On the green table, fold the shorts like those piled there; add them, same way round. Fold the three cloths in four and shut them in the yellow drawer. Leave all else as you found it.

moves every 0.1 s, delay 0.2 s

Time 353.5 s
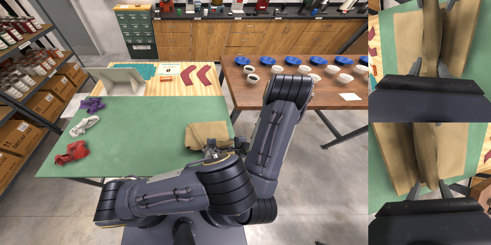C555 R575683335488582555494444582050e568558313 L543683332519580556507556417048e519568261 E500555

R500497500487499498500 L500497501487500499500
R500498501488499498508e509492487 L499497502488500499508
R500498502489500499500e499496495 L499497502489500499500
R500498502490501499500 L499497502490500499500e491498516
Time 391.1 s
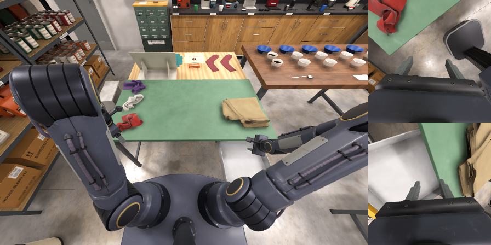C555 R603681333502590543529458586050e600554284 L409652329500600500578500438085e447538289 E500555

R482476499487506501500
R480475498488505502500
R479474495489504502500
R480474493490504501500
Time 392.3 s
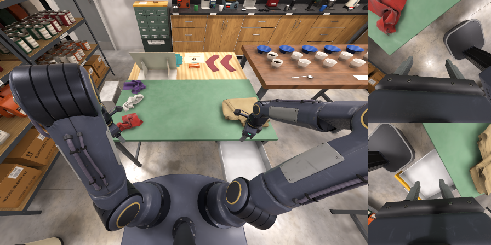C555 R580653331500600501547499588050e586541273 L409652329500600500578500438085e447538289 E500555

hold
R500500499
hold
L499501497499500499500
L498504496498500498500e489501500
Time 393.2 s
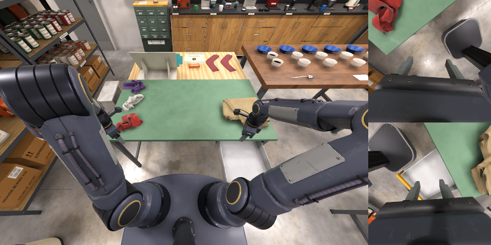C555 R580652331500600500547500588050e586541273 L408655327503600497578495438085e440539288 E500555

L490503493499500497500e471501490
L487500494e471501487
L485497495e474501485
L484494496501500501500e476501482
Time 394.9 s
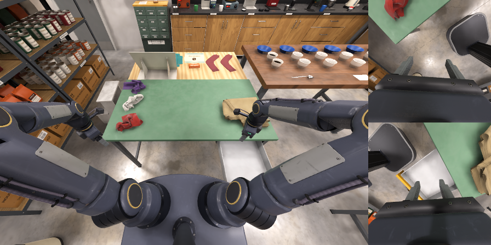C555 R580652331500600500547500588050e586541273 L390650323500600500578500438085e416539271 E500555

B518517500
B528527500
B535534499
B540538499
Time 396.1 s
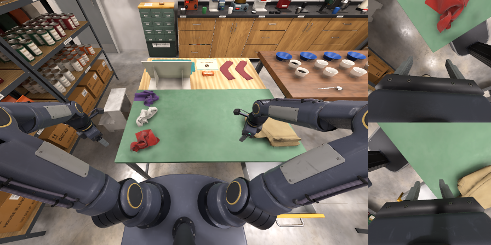C555 R580652330500600500547500588050e588541271 L390650323500600499578499438085e418539268 E500555

hold
hold
hold
hold
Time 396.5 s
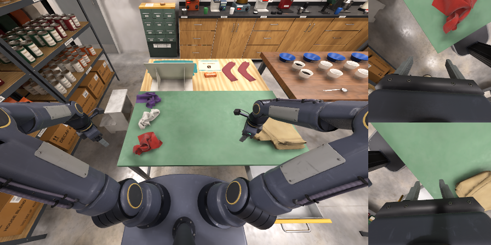C555 R580652330500600500547500588050e586541272 L390649322500600500578500438085e417539270 E500555

hold
hold
hold
L510511508500506500489
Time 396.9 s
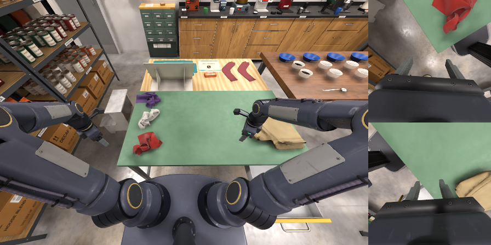C555 R580652331500600500547500588050e586541273 L390650323500600500579500438085e416539271 E500555

L519523517500513500478
L523527521499515499500
L523526520500515499467
L522526520500515500500
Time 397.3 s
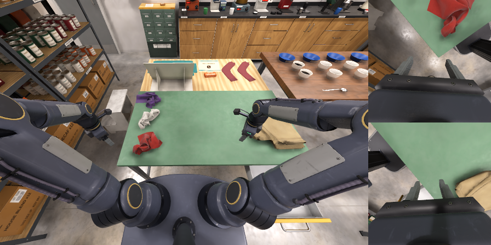C555 R580652331500600500547500588050e586541273 L396658329501600499568498427078e415542280 E500555

L522526519500515500478
L523526520500516499500
L521525520500514499496
L518523517500509500500
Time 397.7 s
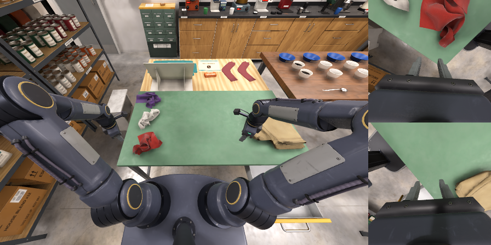C555 R580652331500600500547500588050e586541273 L406670338501600498549498413042e415549293 E500555

L515520514500505500497
L513519512
L512518511
L512518510
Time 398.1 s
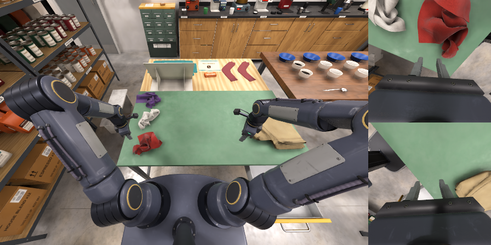C555 R580652331500600500547500588050e586541273 L413678345501600497540497409035e416554301 E500555

L511519511501500500495
L511519511
L511517511
L507510506
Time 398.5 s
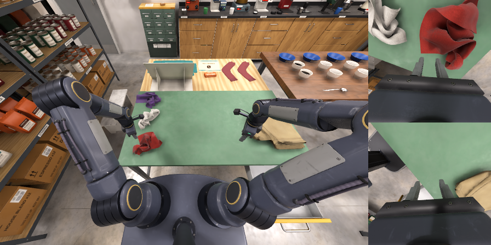C555 R580652331500600500547500588050e586541273 L418687350501600497540497409030e419561309 E500555

hold
hold
hold
hold
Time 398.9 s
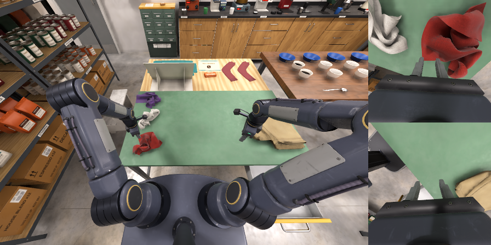C555 R580652331500600500547500588050e586541273 L420691352501600498540497409030e420565314 E500555

L500501499
L499503499500499500500
L499505499
L499505499500499500500
L499505499500498500500
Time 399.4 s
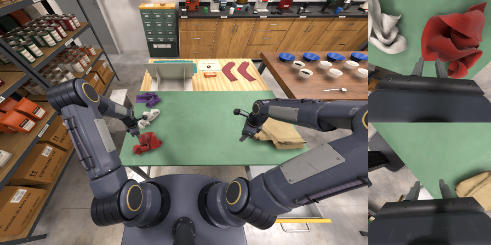C555 R580652331500600500547500588050e586541273 L420692352501600498541497409030e420565314 E500555

L499504499
L499505499500499500500
L499505500500498500500
L499505500
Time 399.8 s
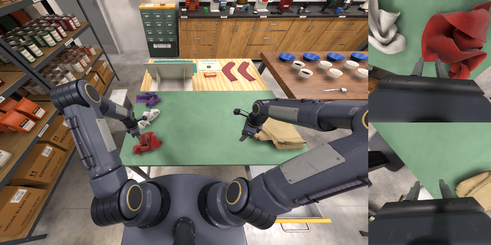C555 R580652331500600500547500588050e586541273 L419694352501600498543497410030e420567316 E500555

L499504499500499500500
L499504499
L499504499
L500503499
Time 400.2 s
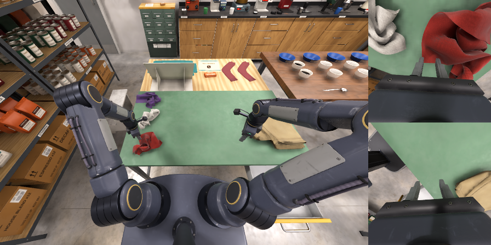C555 R580652331500600500547500588050e586541273 L419696352501600497545497411030e420569317 E500555

L500503499
L500503499
L500503499
L500503499
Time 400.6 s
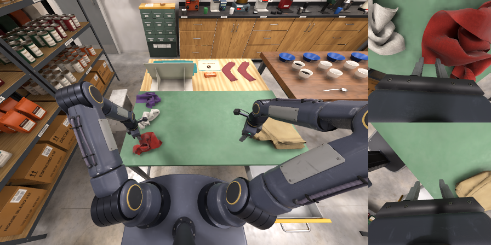C555 R580652331500600500547500588050e586541273 L419698352501600497545497411030e420570318 E500555

L500499499
hold
hold
hold
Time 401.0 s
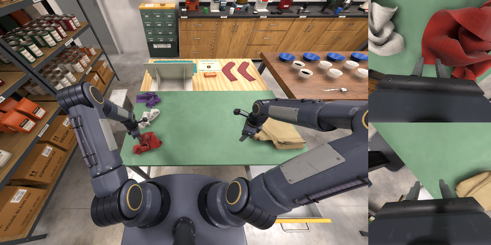C555 R580652331500600500547500588050e586541273 L419699352501600497545497411030e419571318 E500555

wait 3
L500500499
L500501499
L500502499
L500502499500500500496
hold
L501502498500500500491
hold
L501502497500500500490
L501501496500500499496
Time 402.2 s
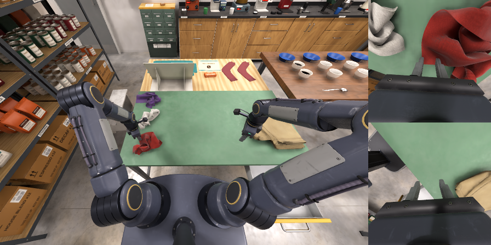C555 R580652331500600500547500588050e586541273 L419699353501600498545498411030e420571318 E500555

L501501496499500499492
L501502497
L501502498500500500497
L501501497
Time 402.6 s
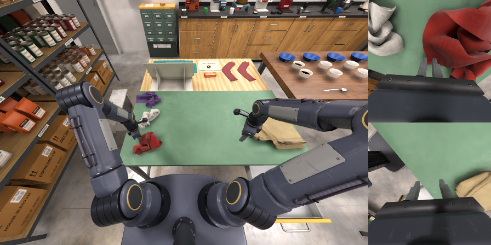C555 R580652331500600500547500588050e586541273 L419699352502600498545497411013e419570318 E500555

L501502496500500500497
hold
L501501497499500500495
L501502496
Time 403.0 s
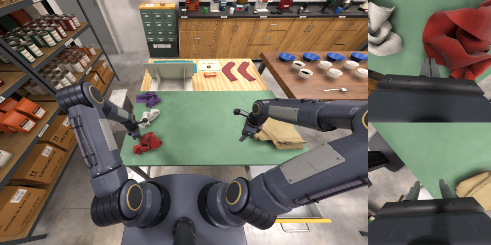C555 R580652331500600500547500588050e586541273 L420699351501600498545498411003e420570318 E500555

hold
L501502497
hold
hold
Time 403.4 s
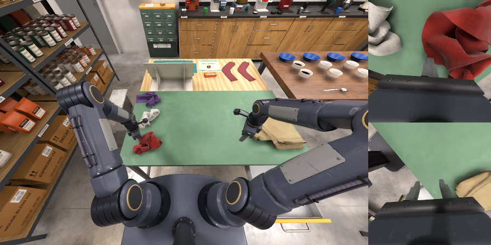C555 R580652331500600500547500588050e586541273 L420699351501600498545498411000e420570318 E500555

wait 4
L500495498
L501490497500500500515
L503491495501499500500
L504495493501498500530
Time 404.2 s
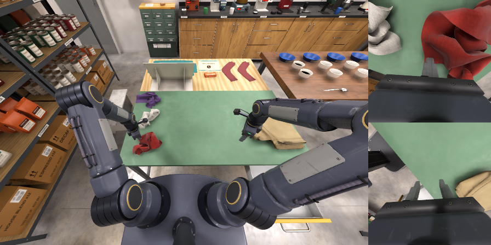C555 R580652331500600500547500588050e586541273 L420698350501600498545497411000e420569317 E500555

L504497491501498501500
L504497492501498501500
L502498495
hold
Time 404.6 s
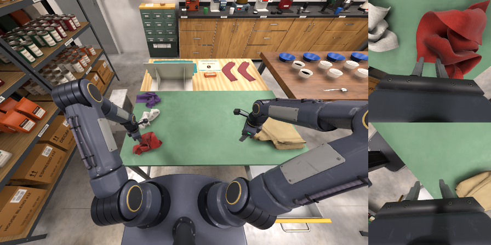C555 R580652331500600500547500588050e586541273 L422696347500600499547499412030e422566316 E500555

L500500499
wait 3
L500500499501500500500
L500502500
L499504500
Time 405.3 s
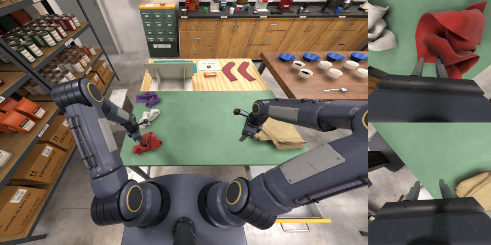C555 R580652331500600500547500588050e586541273 L422696347500600499548499412030e422565315 E500555

L499504500
L500504499
L500504499
L500504499
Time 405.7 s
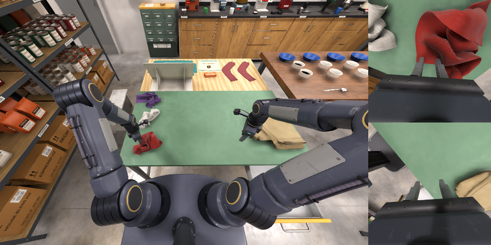C555 R580652331500600500547500588050e586541273 L422697347500600500548500412030e422566316 E500555

L500504500
L500504500
L500499499
hold
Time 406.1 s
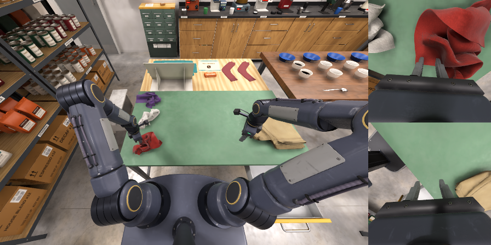C555 R580652331500600500547500588050e586541273 L422699347500600500548500412030e422568317 E500555

hold
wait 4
L500501499
hold
L500502499
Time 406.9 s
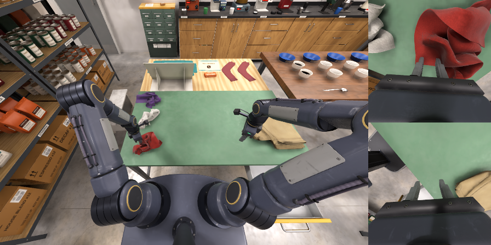C555 R580652331500600500547500588050e586541273 L422699347500600500548500412030e422568317 E500555

hold
hold
L500502499500500500496
hold
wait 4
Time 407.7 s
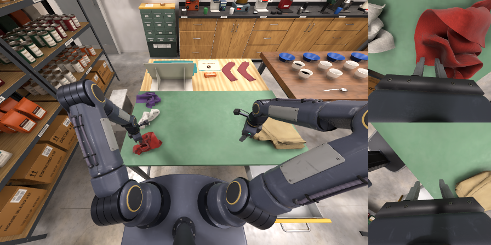C555 R580652331500600500547500588050e586541273 L422699347500600500548500412026e422568317 E500555

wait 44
L500502499500500500495
hold
hold
hold
L500502499500500500496
hold
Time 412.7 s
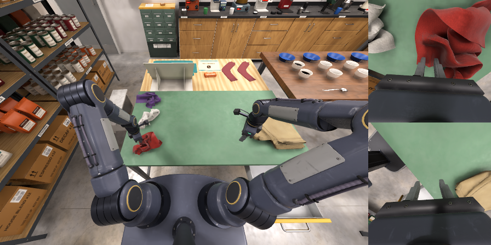C555 R580652331500600500547500588050e586541273 L422699347500600500548500412021e422568317 E500555

L500502498500500500496
hold
L500502498500500500497
hold
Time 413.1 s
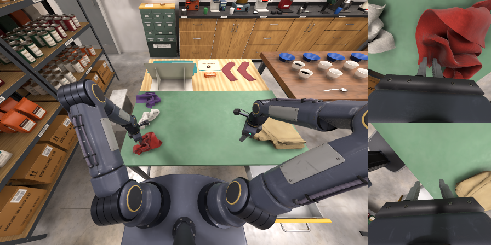C555 R580652331500600500547500588050e586541273 L422699347500600501548501412013e422568317 E500555

L499502499500500500497
hold
L500502498500500500497
hold
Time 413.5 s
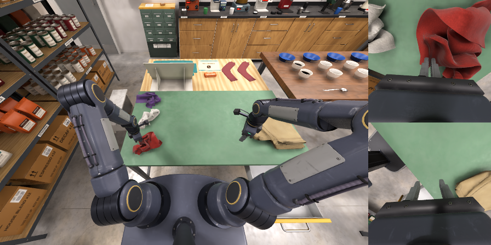C555 R580652331500600500547500588050e585541273 L422699347500600501548501412005e422568317 E500555

hold
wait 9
R498499501500498503500 L503487498499501499500
R497499502500497505500 L507471497499503499500
R497499502500496506500 L508463497500504500500
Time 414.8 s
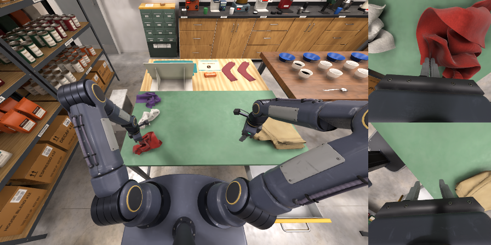C555 R580652331500600500547500588050e586541273 L422699347500600501548501412002e423568317 E500555

R496499502500496506500 L509462497500504500500
R496500502501496506500 L509463498499503500500
R496500502501496506500 L509463498499503500500
R493499503501496507500 L509463497500504500500
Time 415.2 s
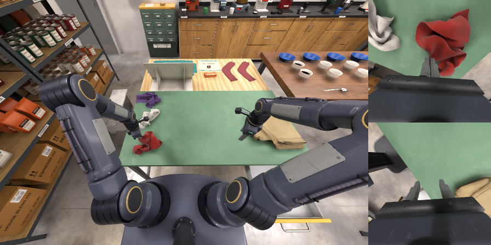C555 R578652332491600500542504591050e587542273 L425685346500600500544500410002e424557309 E500555

R491499504501496507500 L510463497500504500500
R490499504501496507500 L511463497500504500500
R490499504501496507500 L512464498500504500500
R489499503501496507500 L512464498500504500500
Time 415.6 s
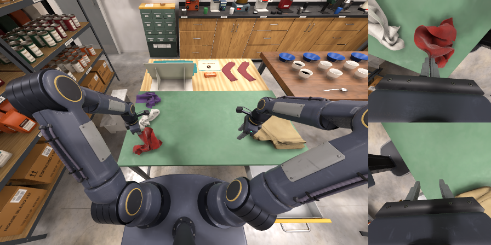C555 R575652334480598500535507593050e589543275 L430667346500600500538500408002e426546295 E500555

R489499503501496507500 L511465498499504500500
R490499504501496508500 L511465497499504500500
R490499504501496508500 L511464497500504499500
R490499503502497507500 L511464498500504499500
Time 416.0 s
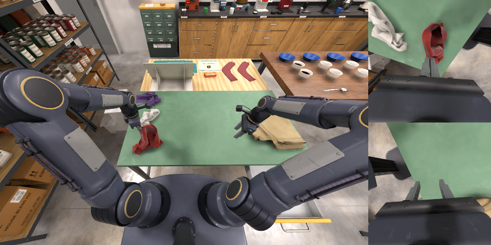C555 R570652336470595500528509595050e592545277 L435651345500600499532499405002e426540285 E500555

R490498503502497507500 L511464498500504500500
R490499503501496507500 L512464498500504500500
R490499504501496507500 L511465497500504500500
R489499504501496507500 L511464497500504500500
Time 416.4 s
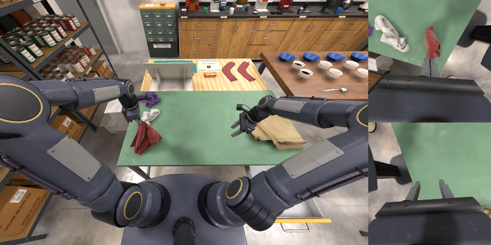C555 R566651338460592500523510597050e594547278 L440637344500600500527500404002e426538279 E500555

R489498503502496507503 L512465498500504500500
R485498505502496509500 L518469500500504500500
R481498507503496511504 L524473501500505500500
R480498508504496511500 L526474502499505500500
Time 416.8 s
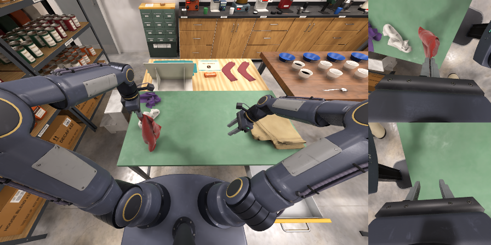C555 R561651340449586499515510598050e597551282 L446620344500600500521500402002e426536272 E500555

R480498507504496511503 L526474502500504500500
R478498507503496512500 L527474502500504500500
R478497507503496512500 L527474502500505500500
R479497508504496511500 L526474502500505499500
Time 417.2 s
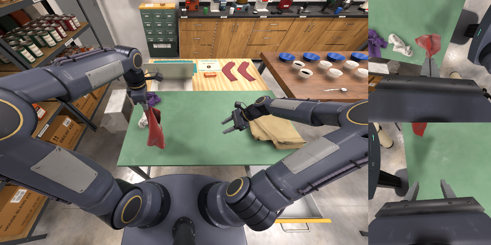C555 R552650344435576499507507600056e602557286 L458608345500600500514500401002e429536274 E500555

R479497507504496512504 L527473502500505499500
R480497506503496512500 L526475502500504500500
R482497507503497510500 L525476501500504500500
R488498504502498506500 L515485500
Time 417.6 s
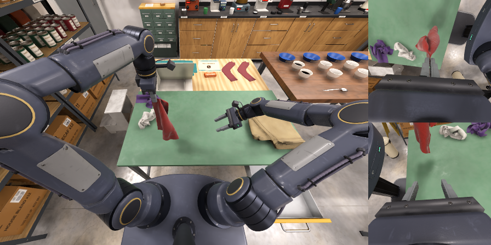C555 R543649347423563498499503600060e606564290 L470597347500600499507499400002e433536278 E500555

L504495499
hold
hold
hold
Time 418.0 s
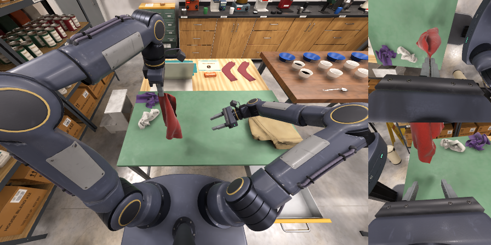C555 R539649349418557497497500600060e607567292 L475591347500600499504499400002e435536279 E500555

hold
hold
R499499499 L498500499
L498500499500501500500
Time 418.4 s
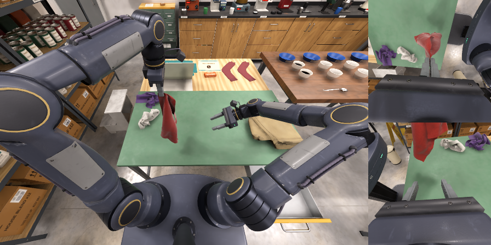C555 R539649349418557497497500600060e607567292 L475592347500600499504499400002e435536280 E500555

hold
hold
hold
hold
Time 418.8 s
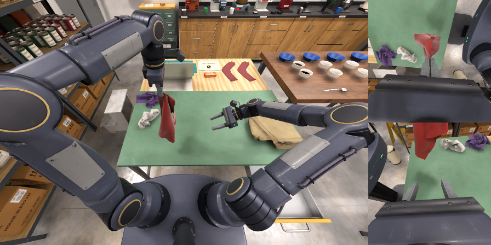C555 R539649349418557497497500600060e607567292 L475592347500600499503499400002e435536280 E500555

hold
hold
hold
hold
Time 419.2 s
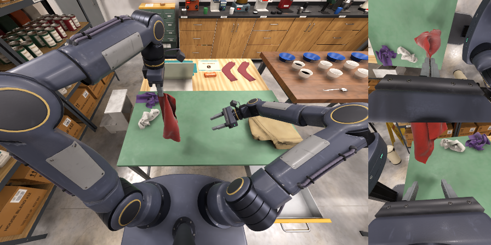C555 R539649349418557497497500600060e607567292 L475592347500600499503499400002e435536280 E500555

hold
hold
hold
hold
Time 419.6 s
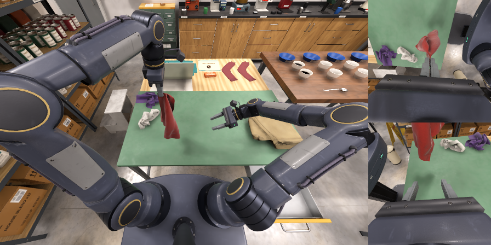C555 R539649349418557497497500600060e607567292 L475592347500600499503499400002e435536280 E500555

hold
hold
hold
hold
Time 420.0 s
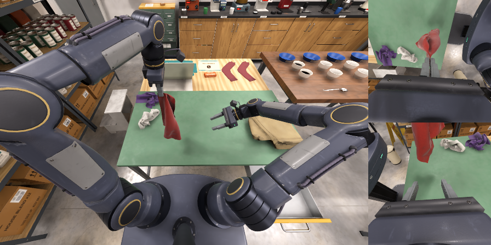C555 R539649349418557497497500600060e607567292 L475592347500600499503499400002e435536280 E500555

hold
hold
hold
hold
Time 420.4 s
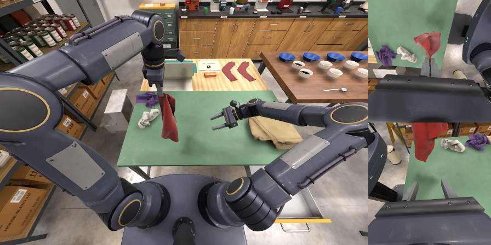C555 R539649349418557497497500600060e607567292 L475592347500600499503499400002e435536280 E500555

hold
hold
hold
hold
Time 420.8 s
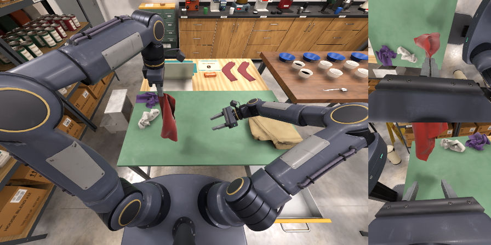C555 R539649349418557497497500600060e607567292 L475592347500600499503499400002e435536280 E500555

hold
hold
hold
hold
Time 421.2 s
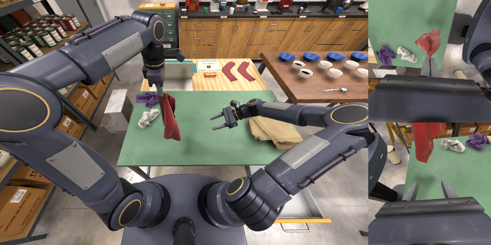C555 R539649349418557497497500600060e607567292 L475592347500600499503499400002e435536280 E500555

hold
hold
hold
hold
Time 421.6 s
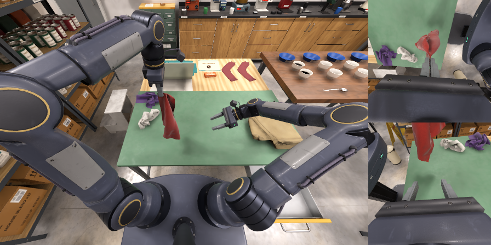C555 R539649349418557497497500600060e607567292 L475592347500600499503499400002e435536280 E500555

hold
hold
hold
hold
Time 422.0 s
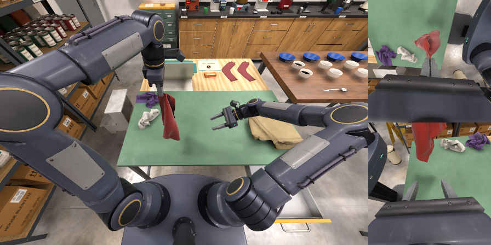C555 R539649349418557497497500600060e607567292 L475592347500600499503499400002e435536280 E500555

hold
hold
hold
hold
